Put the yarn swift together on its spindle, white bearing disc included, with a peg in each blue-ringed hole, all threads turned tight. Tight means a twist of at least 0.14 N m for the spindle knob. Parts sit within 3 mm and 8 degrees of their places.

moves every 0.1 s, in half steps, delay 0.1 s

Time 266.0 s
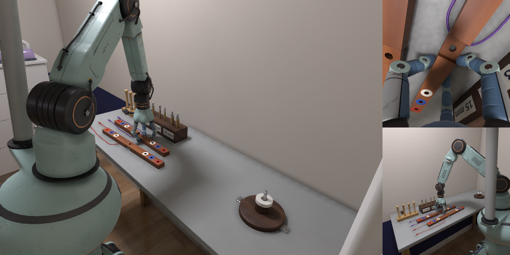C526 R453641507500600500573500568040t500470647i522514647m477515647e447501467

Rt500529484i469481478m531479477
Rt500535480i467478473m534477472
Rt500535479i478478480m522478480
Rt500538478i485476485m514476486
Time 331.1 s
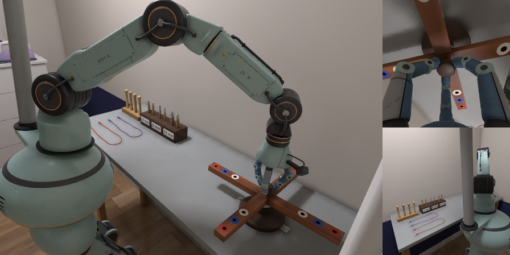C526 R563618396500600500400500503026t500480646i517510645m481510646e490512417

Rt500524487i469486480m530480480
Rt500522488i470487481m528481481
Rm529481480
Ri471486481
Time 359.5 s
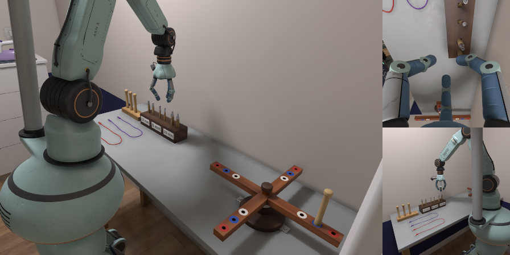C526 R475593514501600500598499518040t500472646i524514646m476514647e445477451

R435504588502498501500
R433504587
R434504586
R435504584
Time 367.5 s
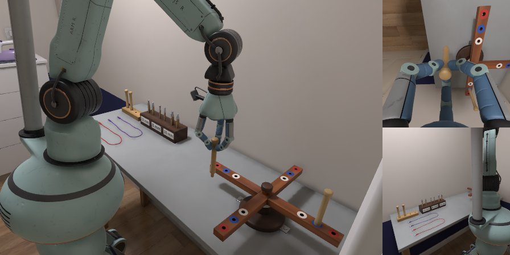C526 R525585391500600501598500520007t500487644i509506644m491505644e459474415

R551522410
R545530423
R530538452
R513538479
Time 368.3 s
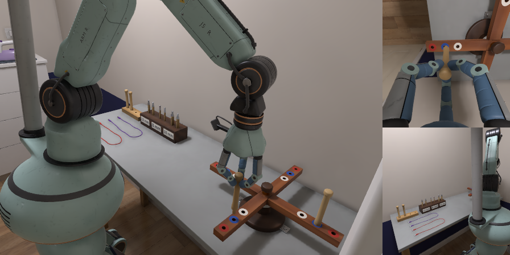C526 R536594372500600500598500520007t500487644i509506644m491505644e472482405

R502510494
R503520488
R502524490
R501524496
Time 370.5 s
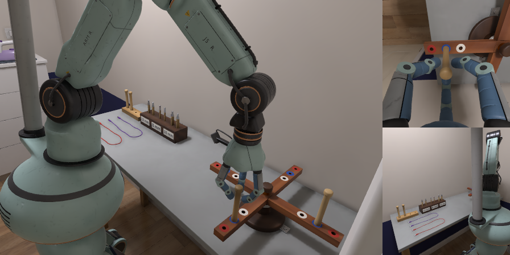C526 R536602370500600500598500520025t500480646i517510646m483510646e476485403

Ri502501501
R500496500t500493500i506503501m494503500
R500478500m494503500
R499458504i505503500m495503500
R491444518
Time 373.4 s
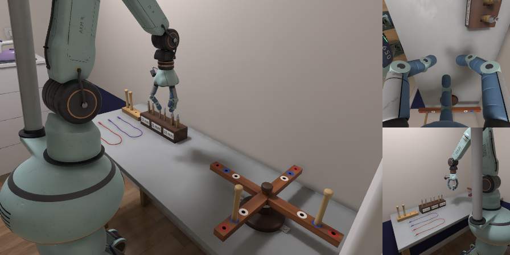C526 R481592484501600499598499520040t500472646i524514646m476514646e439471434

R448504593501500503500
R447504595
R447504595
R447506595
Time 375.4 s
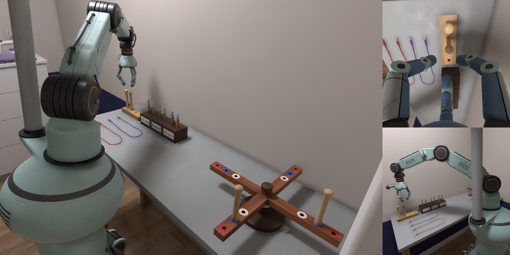C526 R421601582500600499598500520040t500472646i524514646m476514646e425517498

hold
R500500500
R500500500
R500504500t500503500i497498500m503498500
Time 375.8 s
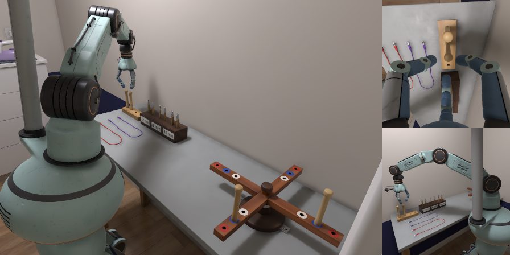C526 R420603582500600500598500520040t500472646i524514646m476514646e424517498

R506520502t500507498i491495497m509495497
R509538506t500503500i498498500m502499500
R507548505t500508498i490494496m510494496
R503548503t500501501i499499501m501499501
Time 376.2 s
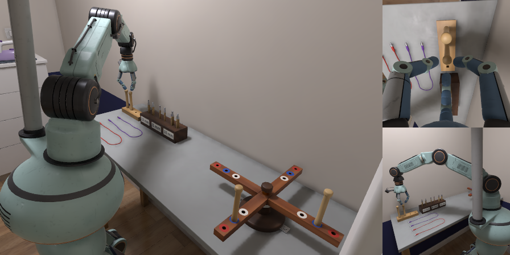C526 R421608583500600500598500520029t500477645i519511645m481511645e425521500

R502542501t500509501i493496501m508495501
R500528500t500508502i494497503m506497503
R500514500t500504500i498499500m502499500
Rt500512494i484491491m516491491
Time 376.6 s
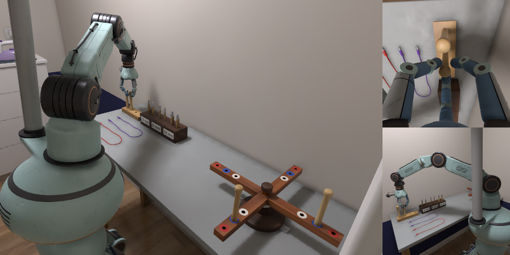C526 R421616583500600500598500520015t500485647i514508646m487507647e425524501

Rt500522486i472484478m528484478
Rt500528481i466480470m534480470
Rt500529480i465480468m535480468
Rt500529479i465480467m535480467
hold
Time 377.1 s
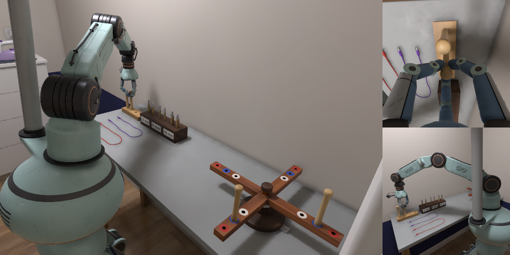C526 R421616583500600500598500520007t500488645i510506645m490505645e425524502

Ri465480468m535481468
R500496500m535481467
R500490500
R498480499
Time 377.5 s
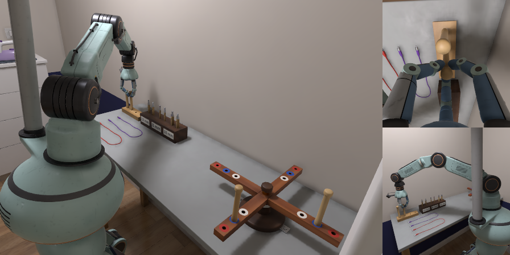C526 R421616583500600500598500520007t500489645i510506645m490505645e425523501

R498470499
R500466500
R502468501
R500480500i465479467
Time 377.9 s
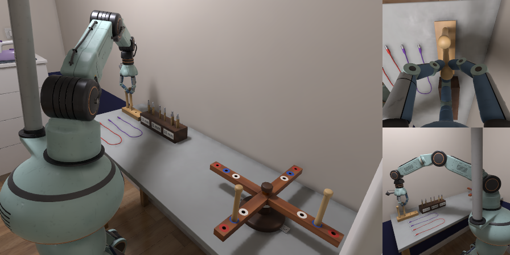C526 R421610583500600500598500520007t500489645i510506645m490505645e425521500

hold
R500500500
hold
R501496498
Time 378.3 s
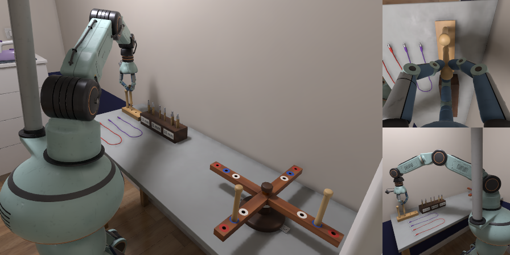C526 R421608583500600500598500520007t500489645i510506645m490505645e425520500

R501474496
R506450490
R516432470
R527428448
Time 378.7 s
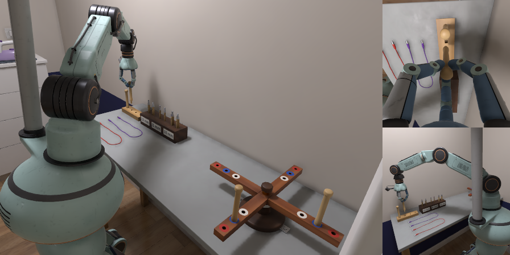C526 R423598580500600500598500520007t500489645i510506645m490505645e426513496

R537440429
R544456416
R549474410
R549486408
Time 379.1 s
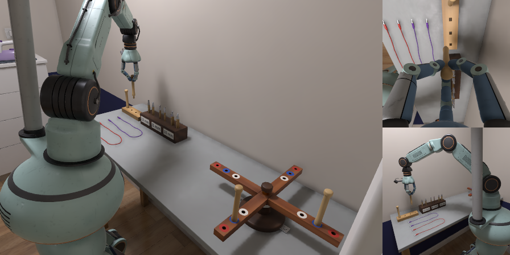C526 R432588563500600501598500520007t500489645i510506645m490505645e431494481

R550492406
R549496408
R554498407
R556500408
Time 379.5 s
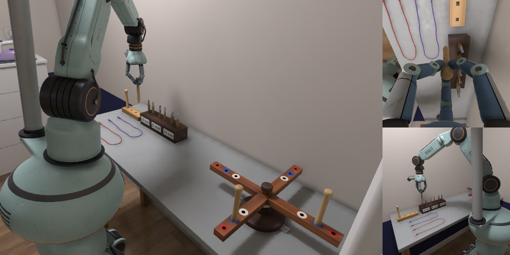C526 R443587542500600501598500520007t500489645i510506645m490505645e436483465

R557500411
R558498413
R562498413
R564498415
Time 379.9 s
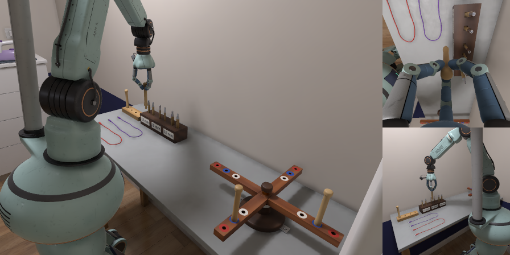C526 R456587523500600501598500520007t500489645i510506645m490505645e439476452

R565498416
R567498419
R568498420
R570498420
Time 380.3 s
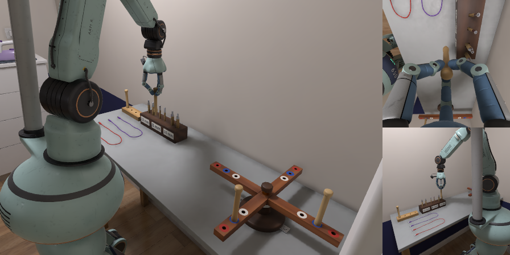C526 R471586504500600501598500520007t500489645i510506645m490505645e440472441

R573500424
R575498424
R576498427
R577498430
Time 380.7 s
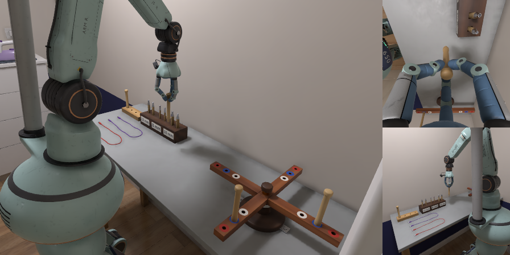C526 R485586489500600501598500520007t500489645i510506645m490505645e441471436

R581500431
R583498432
R584498434
R585498437
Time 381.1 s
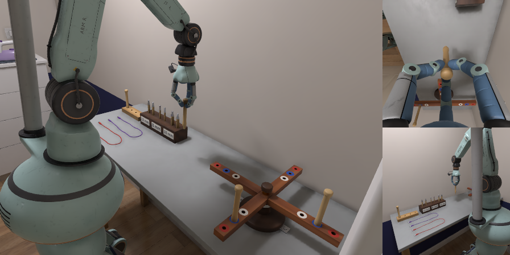C526 R505586472500600501598500520007t500489645i510506645m490505645e446472433

R587500438
R589500438
R592498442
R592498442
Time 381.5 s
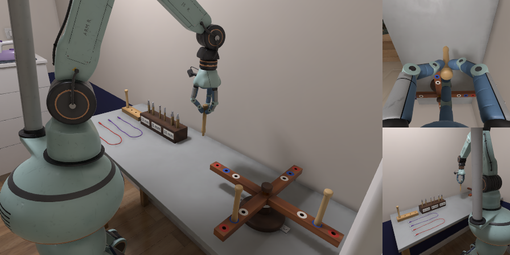C526 R524585458499600500598500520007t500489645i510506645m490505645e456475433

R593498444
R594500447
R593500449
R595498450
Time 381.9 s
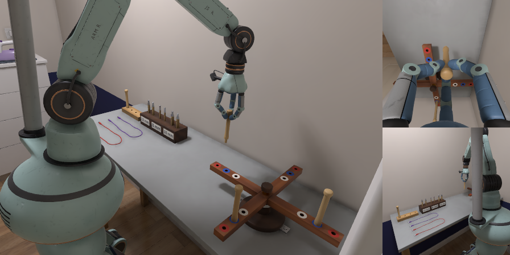C526 R544585446499600500598501520007t500489645i510506645m490505645e469481432

R595498451
R594500453501500498500
R596500454
R598500455
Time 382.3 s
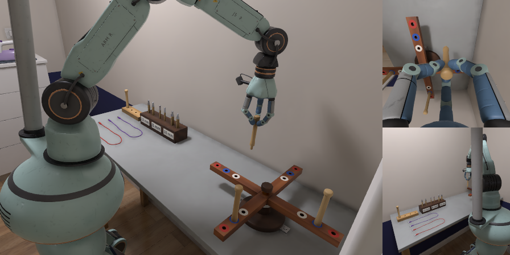C526 R565585435499600500598500520007t500489645i510506645m490505645e484491428

R597502457
R596506458
R588518462
R574528465
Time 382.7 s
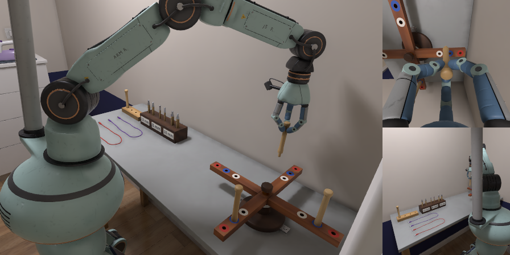C526 R586587426499600500598501520007t500489645i510506645m490505645e500508424

R547536480
R517538494
R502524501
R500506500
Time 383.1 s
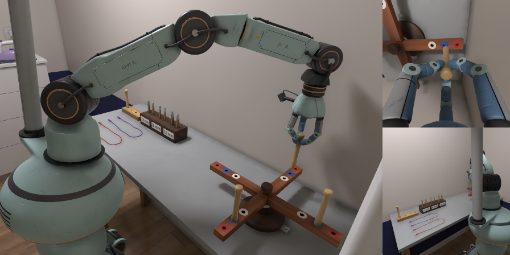C526 R592594423500600500598500520007t500489645i510506645m490505645e506517422

hold
hold
R498508499
R497516497
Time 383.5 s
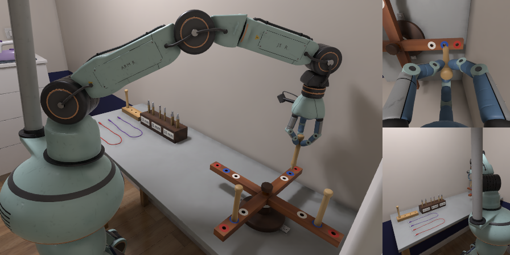C526 R592595423500600500598500520007t500489645i510506645m490505645e506517422

R497520497
R497520497
R498518499
R500518500
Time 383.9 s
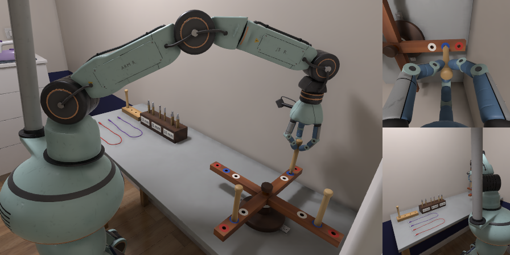C526 R591599422500600500598500520007t500489645i510506645m490505645e506517422

R500520500
R500518500
R500510500
hold
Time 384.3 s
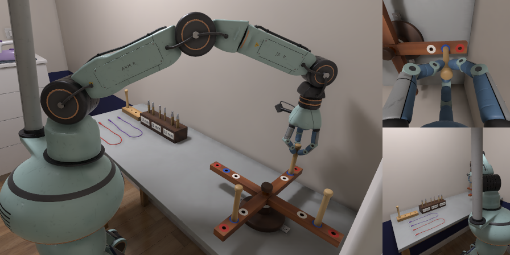C526 R591602422500600500598500520007t500489645i510506645m490505645e506518422

Rt500528480i465478466
R500500500
Rt500522486i472482477m528485478
Rt500508496i489493494m511494494
Rt500499500i500501500m499500500
Rt500497500i502502500m498501500
Rt500496500i504503500m496502500
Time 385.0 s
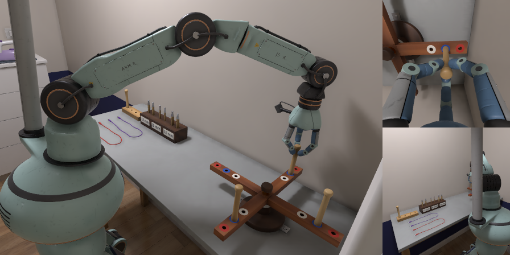C526 R591602422500600500598500520012t500486645i512507646m488506646e506518422

Rt500493500i506503500m494504500
Rt500494501i506503501m493504501
Ri504502501m495503501
hold
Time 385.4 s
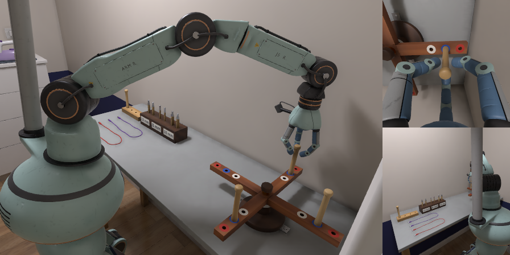C526 R591602422500600500598500520024t500480646i518510646m483510646e506518422

hold
R500480500t500493500i506504500m494504500
R497456503
R486442514i505503500
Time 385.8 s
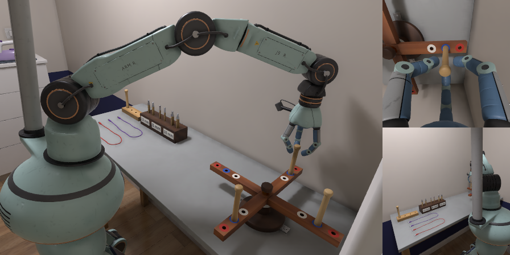C526 R591598423500600500598500520035t500474646i522513646m478513646e505516422

R469440529
R447458548
R429478566
R421490574
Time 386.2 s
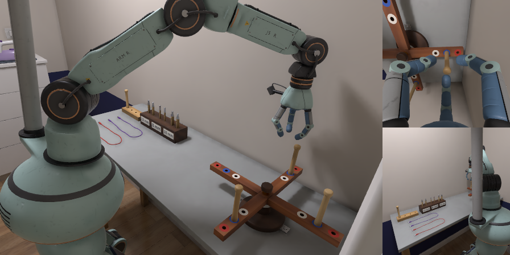C526 R580588433501600500598499520040t500472646i524514646m476514646e496503427

R420498576
R421502574
R421502574
R421502574
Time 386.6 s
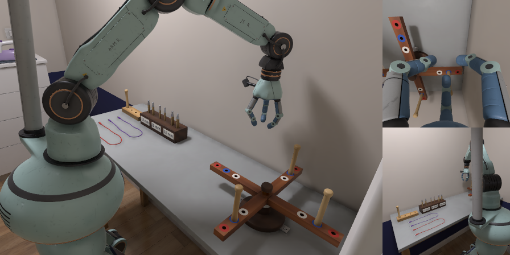C526 R563588449501600500598499520040t500472646i524514646m476514646e483492434

R419504573
R422504572
R421504574
R421504574
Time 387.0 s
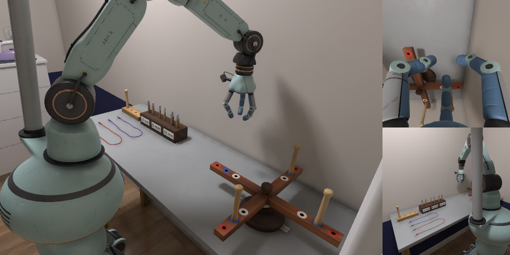C526 R546589465501600500598499520040t500472646i524514646m476514646e473485439

R421504574
R422504572
R422502572
R424502573
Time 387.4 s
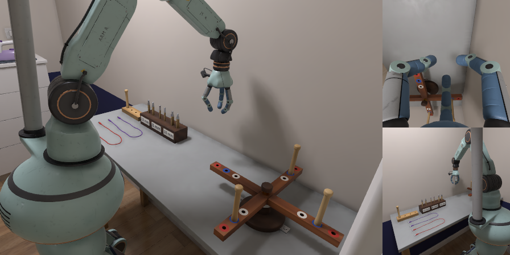C526 R528590482501600500598499520040t500472646i524514646m476514646e464481444

R422504572
R422504572
R421504574
R422504572
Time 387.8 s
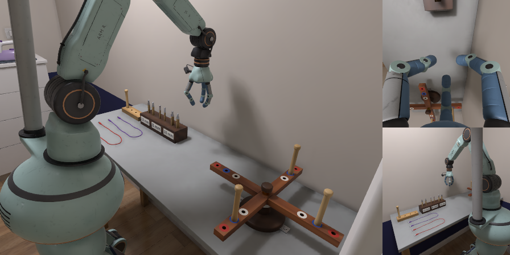C526 R513591496501600500598499520040t500472646i524514646m476514646e458480447

R421504574
R424504573
R424504573
R421504574
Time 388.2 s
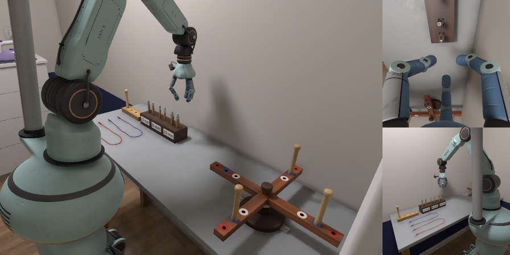C526 R496592512501600500598499520040t500472646i524514646m476514646e453480452

R421504574
R424504573
R422504572
R422504572500500500500
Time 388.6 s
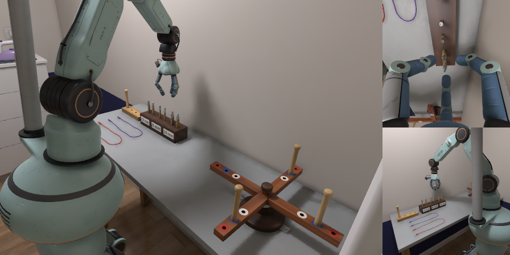C526 R478592529501600500598499520040t500472646i524514646m476514646e449483460

R422504572
R423504575
R423504575
R424504573
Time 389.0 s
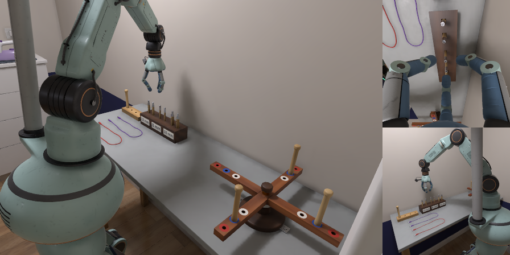C526 R459594547501600500598499520040t500472646i524514646m476514646e442489472

R422504572
R421504574
R421504574
R421504574
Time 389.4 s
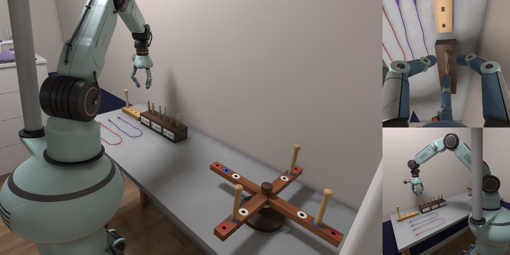C526 R441594563501600500598499520040t500472646i524514646m476514646e435498483

R421504574
R421506574
R422510572
R424516571
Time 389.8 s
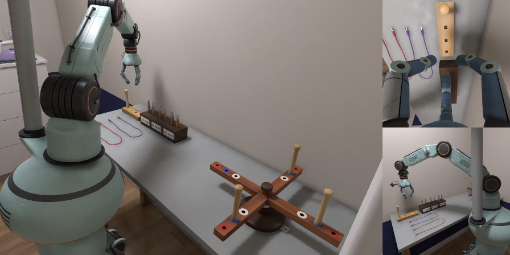C526 R424596579501600500598499520040t500472646i524514646m476514646e426512495

R430522567
R450530549
R469534529
R486520514
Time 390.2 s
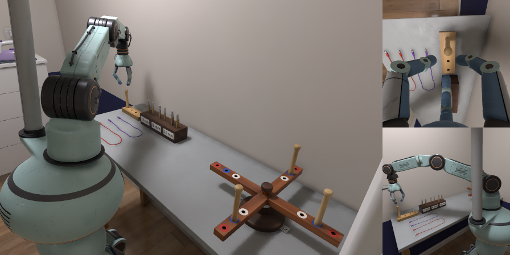C526 R413602590501600499598499520040t500472646i524514646m476514646e419530504

R496506505
hold
hold
R506520502t500502500i496498499m503498499
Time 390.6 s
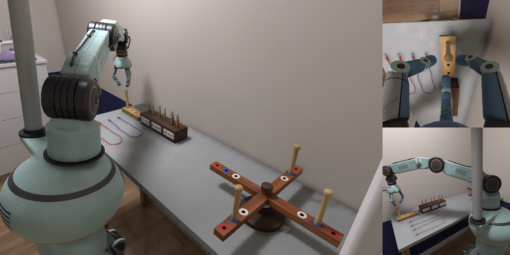C526 R412603590501600500598499520040t500472646i524514646m476514646e419531504

R511540504t500512496i484490493m516491493
R509550506t500504499i494497498m506497498
R503548503t500512495i485491493m515491493
R500542500t500504503i499499504m501499504
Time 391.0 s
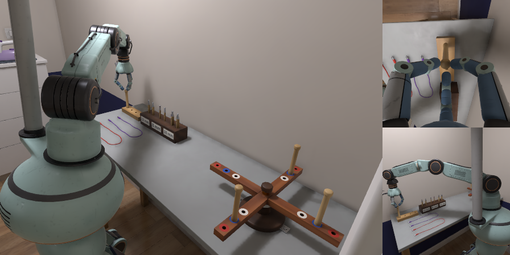C526 R414613591501600500598500520019t500480644i514508642m486508642e420535506

R500528500t500506503i497498504m503498504
R501518498t500505498i494496497m506496497
R502506501t500522487i473484480m527484480
Rt500531478i464479466m536479466
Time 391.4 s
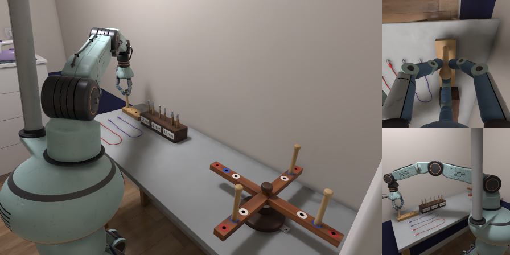C526 R414617591501600500598499520010t500485645i510506644m489506644e420536506

Rt500529481i466481470m534481471
Rt500529481
hold
Rm533480470
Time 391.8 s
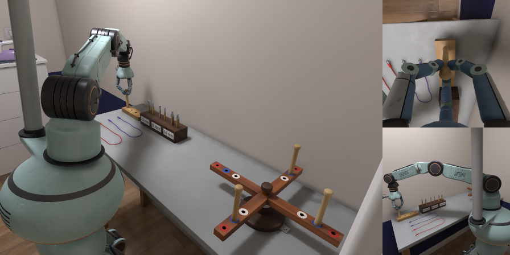C526 R414617591501600500598499520007t500487644i509505644m491506644e420537506

hold
R500494500
R500488500
R500478500
R500470500
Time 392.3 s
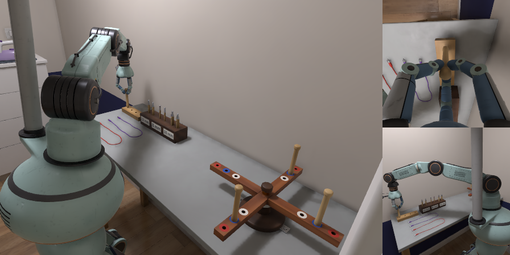C526 R414614591501600500598499520007t500487644i509505644m491506644e420536506

R498466499
R498468499
R500480500
hold
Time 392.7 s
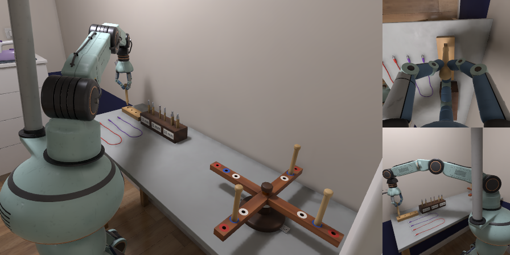C526 R414608591501600500598499520007t500487644i509505644m491506644e420533505

hold
hold
R507484481
R515468463
R527464438
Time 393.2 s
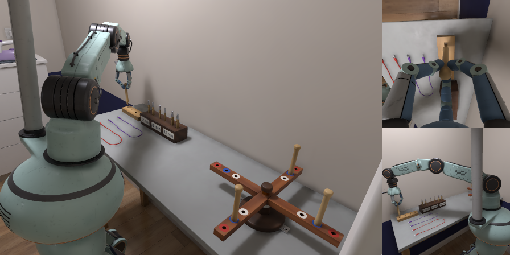C526 R415605589501600500598499520007t500487644i509505644m491506644e421525502

R538474416
R542480405
R541486402
R542488400
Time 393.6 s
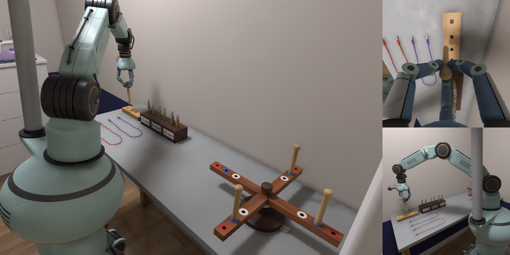C526 R423600571500600501598499520007t500487644i509505644m491506644e427502488

R544490401
R545492402
R547494403
R548492405
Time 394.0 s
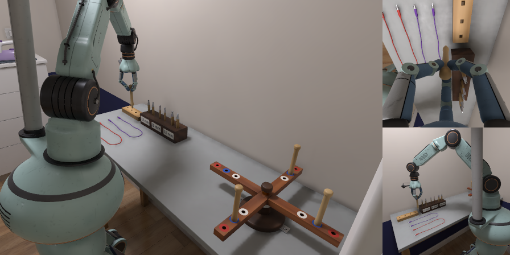C526 R432598549500600501598499520007t500487644i509505644m491506644e433488473

R550492406
R554492407
R556492408
R557492411
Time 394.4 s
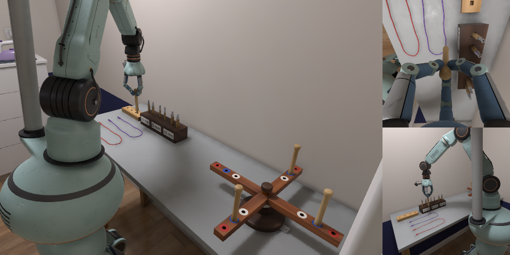C526 R444596529500600501598500520007t500487644i509505644m491506644e437479458

R556492413i467480469m532479469
R558492413
R562490413
R564490415
